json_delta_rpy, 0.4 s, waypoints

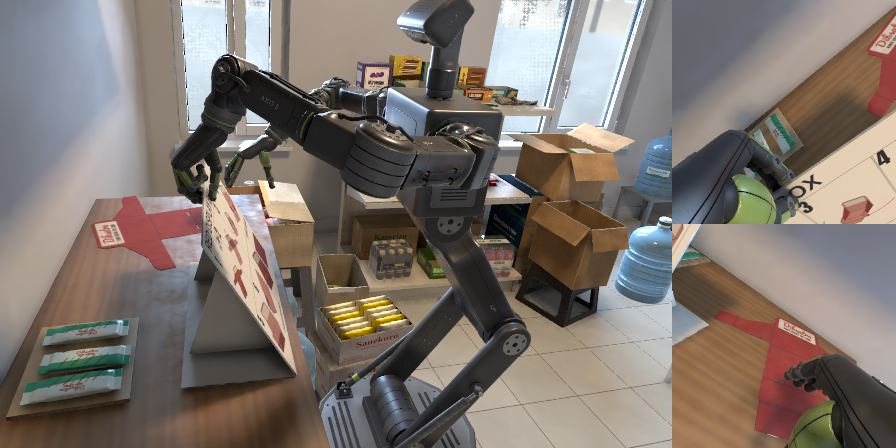R 433 -234 126, 7 15 -99, 99 12 9, 96, tips 15 -12 123, 21 106 124, 4 106 125, -13 107 122, -28 104 102. L 535 182 257, -23 0 -97, -97 -2 23, 0, tips 15 -39 124, 24 -52 126, 6 -53 124, -10 -42 56, -22 -41 51. Base. Camera 500 1037 597, -22 -88 -42, -97 21 7

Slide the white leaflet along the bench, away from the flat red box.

{"right": {"position": {"x": 0.0, "y": 0.6, "z": 0.1}, "thumb": {"thumb_x": -0.1, "thumb_y": 0.1, "thumb_z": 0.0}, "ring": {"ring_x": 0.0, "ring_y": -0.1, "ring_z": 0.0}}, "left": {"position": {"x": -3.3, "y": 158.2, "z": 0.6}, "rotation": {"roll": 0.0, "pitch": 0.1, "yaw": 0.6}, "thumb": {"thumb_x": 0.6, "thumb_y": -14.9, "thumb_z": -4.9}, "index": {"index_x": -2.6, "index_y": 10.9, "index_z": -4.7}, "middle": {"middle_x": -0.6, "middle_y": 5.8, "middle_z": -3.2}, "ring": {"ring_x": 0.0, "ring_y": -1.1, "ring_z": -1.0}, "little": {"little_x": 0.0, "little_y": -1.0, "little_z": -0.1}}}
